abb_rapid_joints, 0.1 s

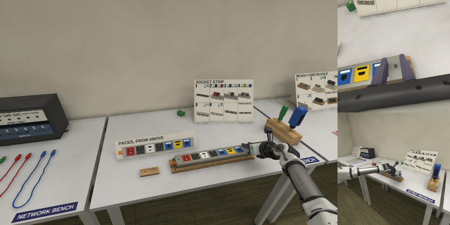R joints 92 78 -90 65 -66 38 -44, 756 -544 76, 82 -1 -57, -1 -100 0, 26. Torso joints 682. Base. Camera 258 -19 646, 83 -18 -53, -21 -98 0
MoveAbsJ [91.6,78.2,-89.6,65.1,-66.0,38.3,-43.6], vmax, fine, tool0;
g_MoveTo 26.0;
Set_torso [682.3];
Set_base [0.0,0.0,0.0];

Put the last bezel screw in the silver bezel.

MoveAbsJ [94.2,82.1,-92.3,73.6,-68.4,35.5,-35.0], vmax, fine, tool0;
g_MoveTo 40.0;
Set_base [0.1,-0.1,0.0];
